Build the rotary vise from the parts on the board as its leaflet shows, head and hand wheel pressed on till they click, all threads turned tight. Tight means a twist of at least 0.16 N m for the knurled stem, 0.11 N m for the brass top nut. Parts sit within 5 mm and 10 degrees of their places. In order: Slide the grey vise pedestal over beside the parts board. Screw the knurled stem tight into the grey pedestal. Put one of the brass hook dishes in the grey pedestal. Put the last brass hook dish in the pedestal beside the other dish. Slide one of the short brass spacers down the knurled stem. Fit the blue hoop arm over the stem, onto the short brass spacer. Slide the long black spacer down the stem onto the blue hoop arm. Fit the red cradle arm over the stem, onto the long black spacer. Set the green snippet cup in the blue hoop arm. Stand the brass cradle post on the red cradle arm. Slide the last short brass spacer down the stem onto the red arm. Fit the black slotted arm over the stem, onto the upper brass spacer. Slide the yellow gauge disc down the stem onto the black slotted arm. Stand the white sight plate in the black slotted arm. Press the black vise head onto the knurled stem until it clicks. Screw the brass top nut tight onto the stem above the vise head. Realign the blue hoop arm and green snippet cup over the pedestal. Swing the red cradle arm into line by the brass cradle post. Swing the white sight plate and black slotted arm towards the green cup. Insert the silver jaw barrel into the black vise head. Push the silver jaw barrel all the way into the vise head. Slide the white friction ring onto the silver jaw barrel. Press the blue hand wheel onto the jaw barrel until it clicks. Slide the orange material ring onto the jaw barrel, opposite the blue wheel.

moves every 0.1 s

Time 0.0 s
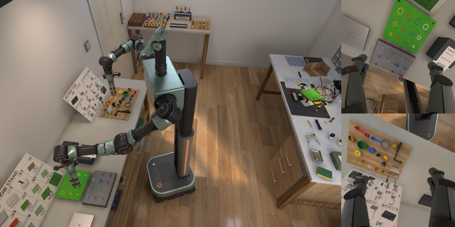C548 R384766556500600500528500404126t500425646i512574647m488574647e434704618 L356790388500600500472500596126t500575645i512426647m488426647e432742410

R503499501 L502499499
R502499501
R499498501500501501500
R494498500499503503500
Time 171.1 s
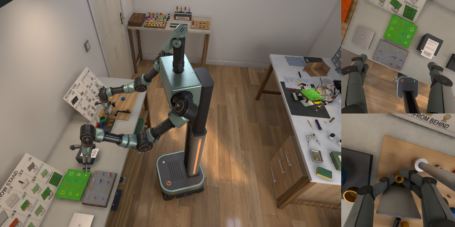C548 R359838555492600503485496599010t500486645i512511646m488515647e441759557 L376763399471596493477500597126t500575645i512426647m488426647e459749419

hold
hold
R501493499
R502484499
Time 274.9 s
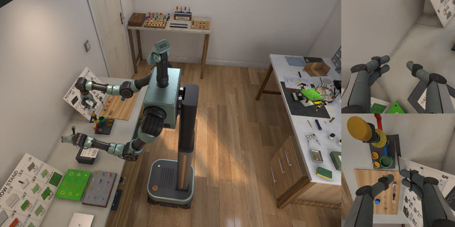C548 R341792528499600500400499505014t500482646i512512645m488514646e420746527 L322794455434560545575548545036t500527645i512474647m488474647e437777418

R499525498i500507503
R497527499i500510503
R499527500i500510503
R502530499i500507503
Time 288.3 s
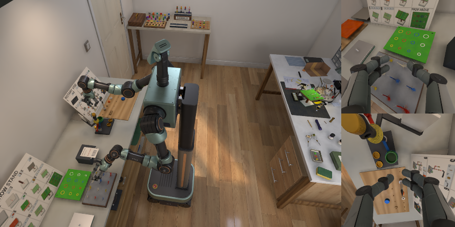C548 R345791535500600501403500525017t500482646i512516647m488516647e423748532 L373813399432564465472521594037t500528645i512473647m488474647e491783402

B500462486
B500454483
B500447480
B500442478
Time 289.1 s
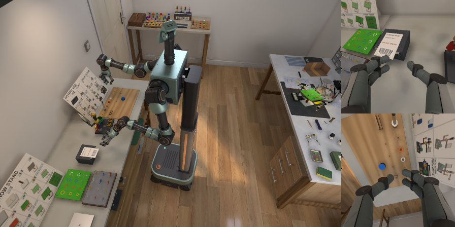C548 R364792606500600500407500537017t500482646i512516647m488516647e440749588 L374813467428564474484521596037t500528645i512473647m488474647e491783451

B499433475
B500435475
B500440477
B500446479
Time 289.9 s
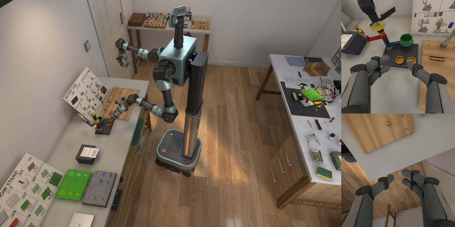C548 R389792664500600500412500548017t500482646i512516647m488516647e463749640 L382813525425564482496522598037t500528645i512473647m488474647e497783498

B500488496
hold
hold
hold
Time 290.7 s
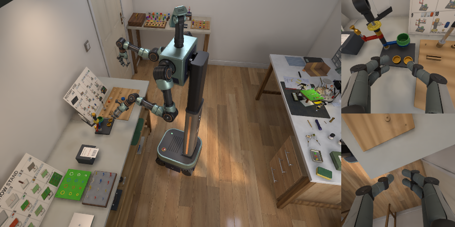C548 R390792666500600500412500548017t500482646i512516647m488516647e465748643 L383813527425564483496521598037t500528645i512473647m488474647e497783500

hold
hold
L494503494
L487509488
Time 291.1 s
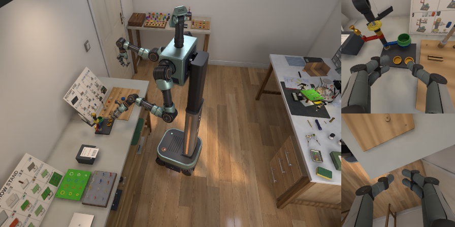C548 R390792665500600500412500548017t500482646i512516647m488516647e465748643 L381814525425564483496521598037t500528645i512473647m488474647e496782499

L478515480
L471519474500500501500
L469521471
L471520473
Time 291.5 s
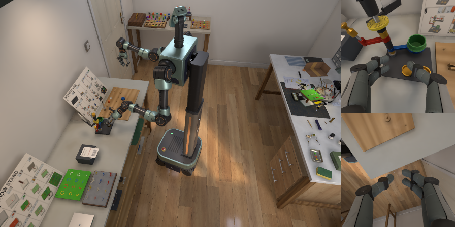C548 R389792665500600500412500548017t500482646i512516647m488516647e465748643 L368823514425563483496521598037t500528645i512473647m488474647e485780489

L479514480
L486508487
L494503494500500501500
L499500498
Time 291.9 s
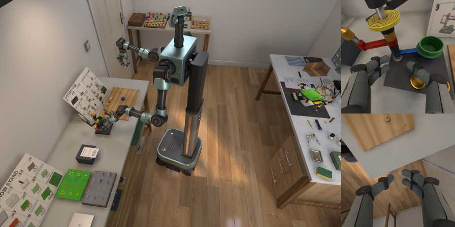C548 R389792665500600500412500548017t500482646i512516647m488516647e465749643 L362827509424563483496521598037t500528645i512473647m488474647e478778486

hold
hold
L497503500
L492507499
L489509498
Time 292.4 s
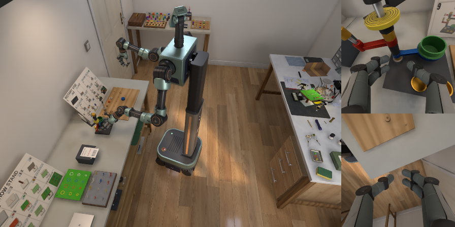C548 R390792665500600500412500548017t500482646i512516647m488516647e465749643 L360828509424563483496521598037t500528645i512473647m488474647e477779487

L490509498
L490509498
L490508498
L490507498
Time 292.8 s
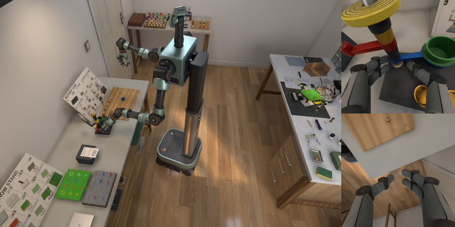C548 R389792665500600500412500548017t500482646i512516647m488516647e465749643 L355833508424563483496521598037t500528645i512473647m488474647e473779490

L492507498
hold
hold
Lt500501501
hold
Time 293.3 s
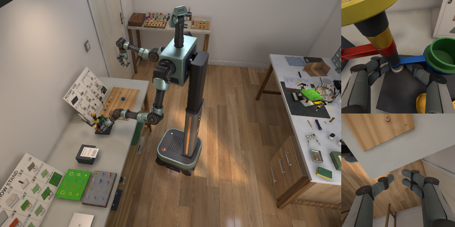C548 R390792665500600500412500548017t500482646i512516647m488516647e465749643 L352834507424563483496521598036t500527645i512473647m488474647e470779491

L501501499499500499500t500498501i500504500m500504500
L501501499t500489500i500512500m500511500
Lt500493499i500506499m500505499
Lt500482493i500514495m500514495
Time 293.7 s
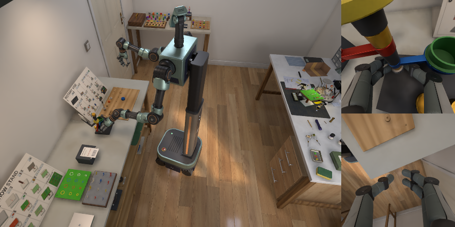C548 R389792665500600500412500548017t500482646i512516647m488516647e465748643 L352835507424563483496522598022t500520645i512481646m488479646e470780492

Lt500475487i500519491m500521491
Lt500475488i500518493m500521492
Lt500476488i500515494m500521492
Lt500475487i500515494m500523491
hold
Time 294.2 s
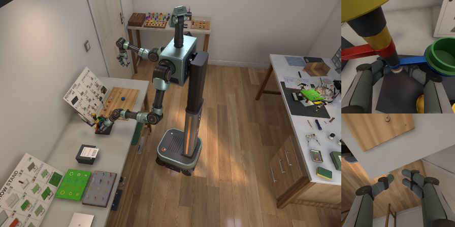C548 R389792665500600500412500548017t500482646i512516647m488516647e465749643 L352835507424563483496522598017t500517643i512486644m488481645e470780492

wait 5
L503499499500501500500
L503499499500503500500
L503498499500505500500
L503498499500508500500
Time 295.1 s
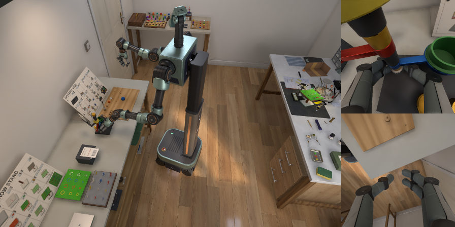C548 R389792665500600500412500548017t500482646i512516647m488516647e465749643 L352835507424563486500521598017t500517643i512486644m488481645e470779490

L503499498500511501500
L503499498500512501500
L503498498500512500500
L503499498499513500500
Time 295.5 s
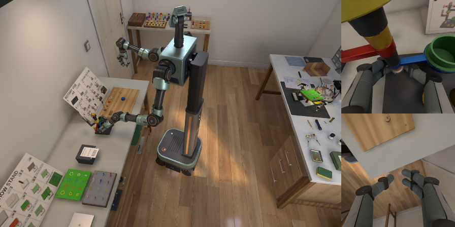C548 R389792665500600500412500548017t500482646i512516647m488516647e465749643 L352835507423563499515521597016t500517644i512487644m488481645e471776484

L503499498499513500500
L503499498500513500500
L503499498500513500500
L504499498500513500500
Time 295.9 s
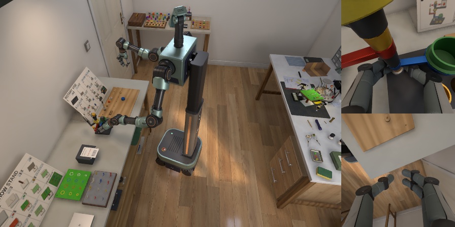C548 R389792665500600500412500548017t500482646i512516647m488516647e465749643 L352835507424563513533521592015t500517644i512489644m488481645e470773478

L505499498500513500500
L505499498499511500500i500510495m500522492
L505499498499508500500
hold
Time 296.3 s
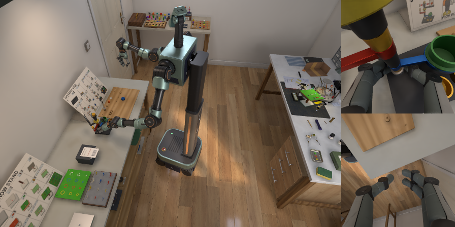C548 R389792665500600500412500548017t500482646i512516647m488516647e465749643 L352835507426563523545521587015t500517644i512490643m488481645e468771475

hold
hold
L505499498500503500500
L505499498500505500500
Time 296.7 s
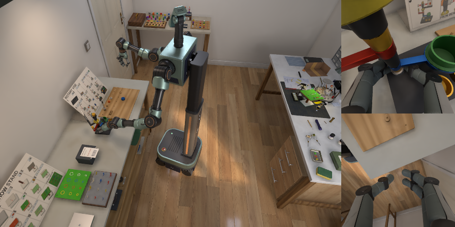C548 R389792665500600500412500548017t500482646i512516647m488516647e465749643 L352835507426563525547521586015t500517644i512490643m488481645e468770475

L505499498499508499500
L505499498499510500500
L505499498499508500500
L505498498500506500500
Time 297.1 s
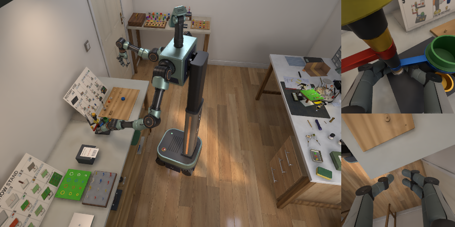C548 R389792665500600500412500548017t500482646i512516647m488516647e465749643 L352835507429563532555521581014t500517644i512490643m488481645e466769474

hold
L506498498499503500500
hold
hold
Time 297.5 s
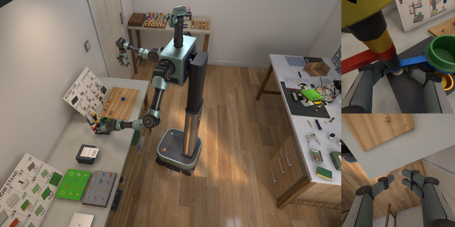C548 R389792666500600500412500548017t500482646i512516647m488516647e465749643 L352835508430563534558522579013t500516643i512491643m488481645e466769473

hold
L506499497500503499500
L506499497500505499500
L506499496499507500500i500508497m500523491
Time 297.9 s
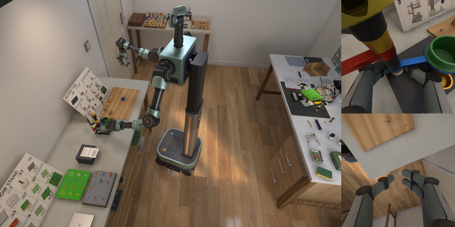C548 R389792665500600500412500548017t500482646i512516647m488516647e465749643 L352835508431563536560521577013t500516643i512491643m488481645e465768473

L506499496499509500500
L506499496500510499500
L506499496500510499500
L506499496500509500500i500506497
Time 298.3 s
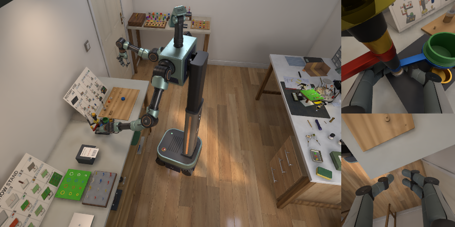C548 R389792666500600500412500548017t500482646i512516647m488516647e465749643 L352835508437563545569521569013t500516643i512492643m488481645e462767473

L507498496500506500500
L507498496499504500500
hold
hold
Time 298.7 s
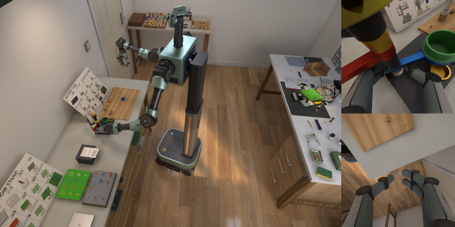C548 R389792665500600500412500548017t500482646i512516647m488516647e465749643 L352835508439563548573522565013t500516643i512491643m488481645e462767473

Lt500482491i500504498m500517494
Lt500494498i500502500m500506499
Lt500501500i500499500m500499500
Lt500502500i500498500m500498500
Lt500503499i500498499m500498499
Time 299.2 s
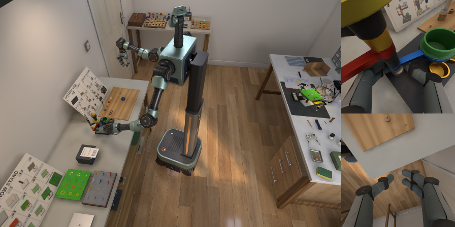C548 R389792665500600500412500548017t500482646i512516647m488516647e465749642 L352835507439563548573522565018t500519644i512488644m488479646e462766472

L504499498t500503500i500498499m500497500
Lt500507500i500490500m500494500
Lt500508501i500487501m500494501
Lt500509502i500486502m500498501
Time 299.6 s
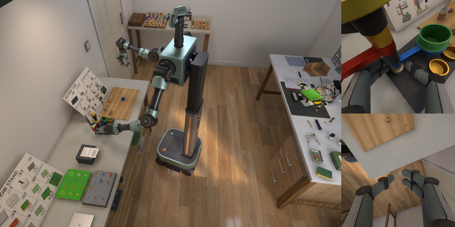C548 R389791665500600500412500548017t500482646i512516647m488516647e465749643 L353835507439563548573522565030t500523644i512479645m488474646e462766472

Lt500509502i500489502
Lt500508502i500492501
Lt500508502i500496501
Lt500508502
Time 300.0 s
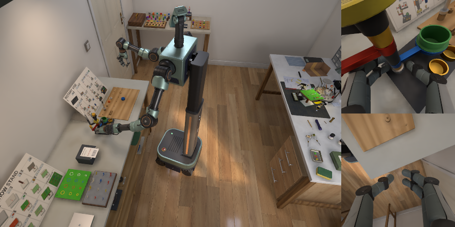C548 R389792665500600500412500548017t500482646i512516647m488516647e465748643 L353834506439563548573522565039t500527645i512468647m488474646e462766472

Li500501500
Li500503500
L503501501500497499500t500507502i500504500
L504500501500493499500i500504500
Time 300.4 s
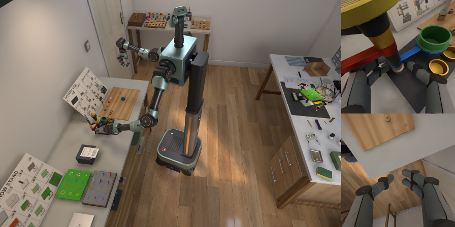C548 R389792665500600500412500548017t500482646i512516647m488516647e465748643 L353834506439563547572521566039t500528645i512470647m488474646e462766472

L507497499499490500500i500503500
L509494498499488500500
L512490497500488501500i500502499
L514486496500490501500t500497499
